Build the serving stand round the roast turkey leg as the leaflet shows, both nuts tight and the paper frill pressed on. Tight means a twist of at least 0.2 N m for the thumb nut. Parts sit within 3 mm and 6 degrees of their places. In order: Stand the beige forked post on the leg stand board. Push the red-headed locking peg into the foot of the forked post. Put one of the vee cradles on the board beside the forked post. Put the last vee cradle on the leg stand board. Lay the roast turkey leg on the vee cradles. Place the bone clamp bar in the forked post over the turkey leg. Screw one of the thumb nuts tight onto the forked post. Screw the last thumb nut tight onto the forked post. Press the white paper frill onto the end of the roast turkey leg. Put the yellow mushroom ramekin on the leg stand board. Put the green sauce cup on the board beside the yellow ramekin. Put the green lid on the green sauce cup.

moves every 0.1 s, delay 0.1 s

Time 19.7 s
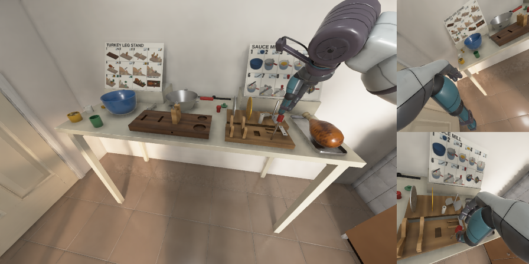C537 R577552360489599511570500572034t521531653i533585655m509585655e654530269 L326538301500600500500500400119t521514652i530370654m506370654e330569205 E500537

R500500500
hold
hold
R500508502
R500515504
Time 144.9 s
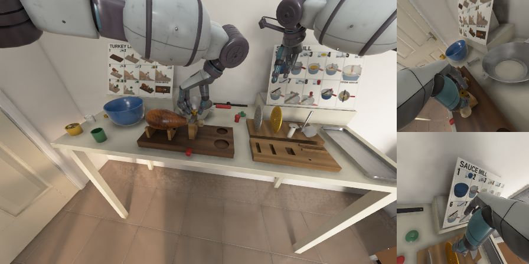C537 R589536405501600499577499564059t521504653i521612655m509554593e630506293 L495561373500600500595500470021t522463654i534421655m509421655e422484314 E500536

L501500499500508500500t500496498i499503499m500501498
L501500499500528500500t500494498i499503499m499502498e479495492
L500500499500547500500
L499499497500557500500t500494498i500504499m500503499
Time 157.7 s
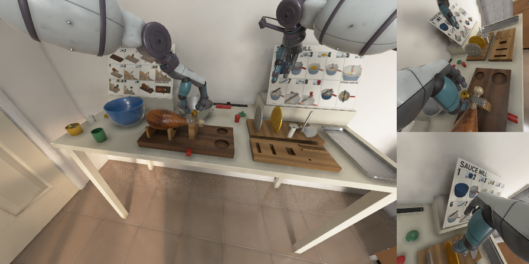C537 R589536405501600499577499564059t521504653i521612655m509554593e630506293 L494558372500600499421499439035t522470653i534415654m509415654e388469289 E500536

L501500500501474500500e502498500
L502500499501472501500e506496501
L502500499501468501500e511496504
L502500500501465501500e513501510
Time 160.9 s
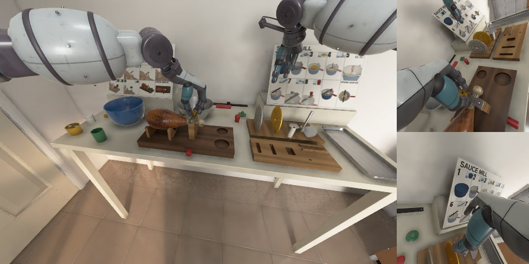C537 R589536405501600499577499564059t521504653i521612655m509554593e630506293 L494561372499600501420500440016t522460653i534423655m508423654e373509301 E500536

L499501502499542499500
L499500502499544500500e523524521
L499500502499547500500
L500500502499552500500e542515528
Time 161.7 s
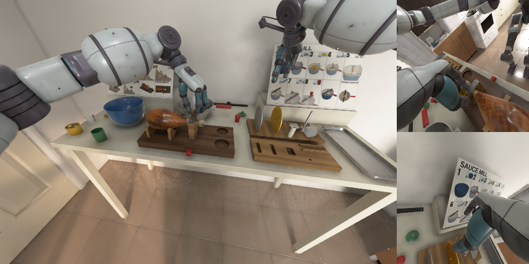C537 R589536405502600499577499564059t521504653i521612655m509554593e630506293 L493561373501600501422500562016t522460653i534423655m508423654e396525317 E500536

L503500501500558502500e560486517
L503500500500550502500e549461508
L503499500500541503500e542437498
L501499499501536503500t499491497i499504498m500504498e537433492
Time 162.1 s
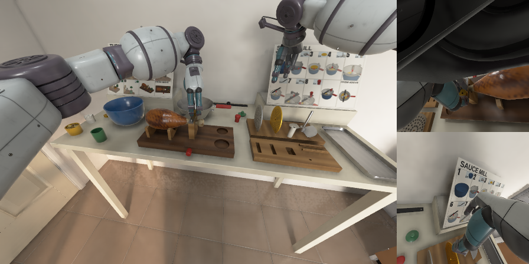C537 R589536405501600499577499564059t521504653i521612655m509554593e630506293 L494561373502600500487500599016t522460653i534423655m508423654e417519324 E500536

L500499499500526502500t500496499i500502499m500502499e529452492
L499499500500515501500t501500500i500499500m500499500
L499499501t500501500e507490498
Li500499500m500499500
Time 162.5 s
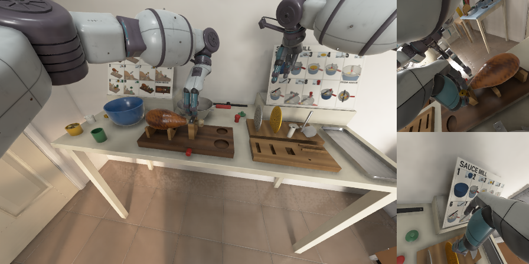C537 R589536405501600499577499564059t521504653i521612655m509554593e629506293 L494561373501600500524500597018t523461653i534423654m508423654e428500322 E500536

Lt499501500i500499500m500499500
Lt499502500i500497500m500498500
Lt499506500i500494500m500494500
Lt499507500i500494500m500494500
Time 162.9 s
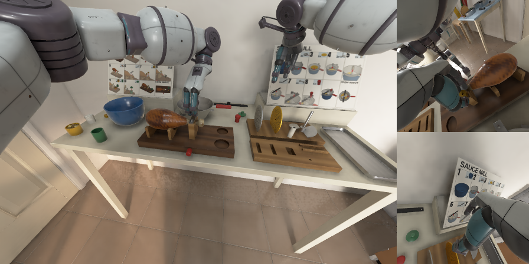C537 R589536405501600499577499564059t521504653i521612655m509554593e630506293 L494561373500600500525500597022t522463653i534421654m508421654e429499321 E500536

Lt500505500
L499500500500499500500t500502500m501498500
L499497500500482500500
L499492501500460500500e476498495
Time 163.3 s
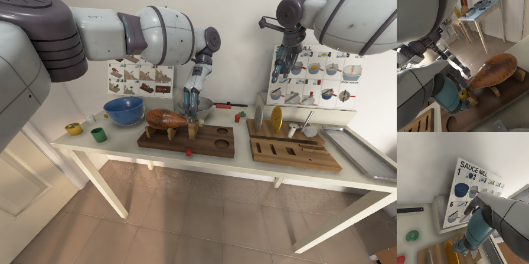C537 R589536405501600499577499564059t521504653i521612655m509554593e630506293 L494561373500600500525500597034t521469653i534415654m509415654e429499321 E500536

L498491501500446500500e463493490
L497493500500443499500
L498496498500443498500e438511486
L498497498500443498500e433515482
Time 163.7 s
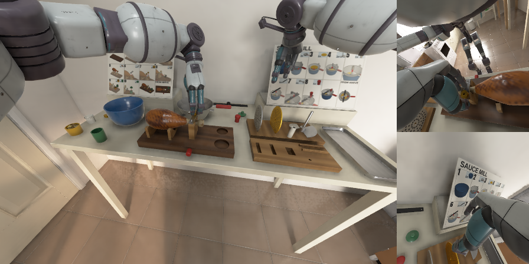C537 R589536405501600499577499564059t522504653i521612655m509554593e630506293 L494559374498600501463499593034t521470653i534415654m509415655e417497318 E500536

L498499498500443498500e437502475
L499498498500442498500e443485467
L500498497500443497500e452473463
L501498497501445497500
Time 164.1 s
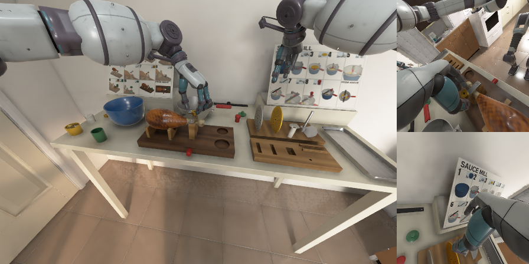C537 R589536405501600499577499564059t521504653i521612655m509554593e630506293 L493558373497600500408498539034t521470653i534415654m509415655e394497309 E500537

L501498498501451498500e478458464
L501498498501461498500
L501499499501469498500e502458475
L501500499501473499500
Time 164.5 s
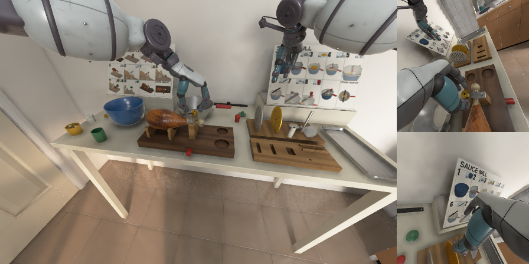C537 R589535405501600499577499564059t521504653i521612655m509554593e630506293 L494557372499600499404499473034t521470653i534415654m509415655e385482296 E500536

L501500499501474500500e512464481
L501500498501474500500e504482488
L501500498501474500500e498495494
L500500500501474500500e498498497
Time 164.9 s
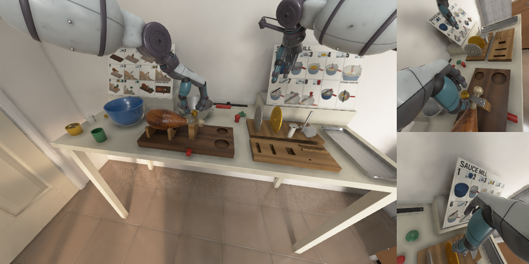C537 R589536405501600499577500564059t521504653i521612655m509554593e630506293 L494558372500600499420499440034t521470653i534415654m509415655e388470290 E500536

L501500500501474500500e502498499
L502500500501472500500e506496501
L503499499501468501500e510496504
L502499500500465501500e512500509
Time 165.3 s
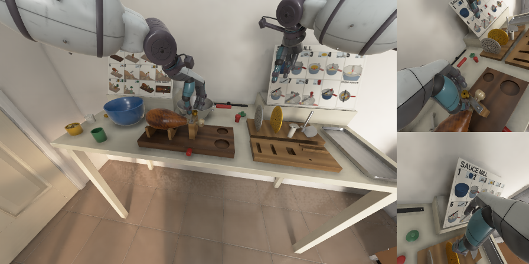C537 R589536405501600499577499564059t521504653i521612655m509554593e630506293 L494558372500600499447500415034t521470653i534415654m509415655e388469289 E500536

L502500500500462501500e514510517
L502501501500455501500e518520527
L502502501500448501500e526529536
L502501502501443501500e534540544
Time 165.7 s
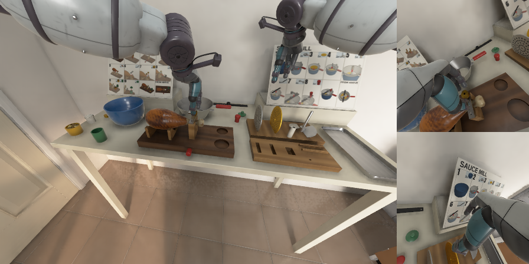C537 R589536405501600499577499564059t521504653i521612655m509554593e630506293 L495558372501600499498499400034t521470653i534415654m509415655e393473295 E500536

L503501502500442502500e545533541
L502503502499441502500
L502505501499443502500t500498500i500501500m500502500e560498520
L501508500499454503500t500494500i500505500m500505500e548495512
